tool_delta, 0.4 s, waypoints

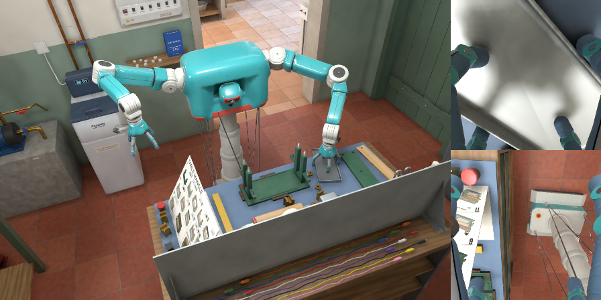R -445 963 1131, 1 100 1, 42 -1 91, 126, tips 0 -73 123, 72 0 123, 0 72 123, -72 0 123. L 409 1263 1233, 0 100 0, 100 0 -2, 110, tips 0 62 123, 49 0 123, 0 -61 123, -50 0 123. Base. Camera 1292, -6 67 74, 100 8 0

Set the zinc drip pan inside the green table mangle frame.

Ri500500500r500500500 L500500500500500500506t500504500i482500500m500499500r518500500 B500500500
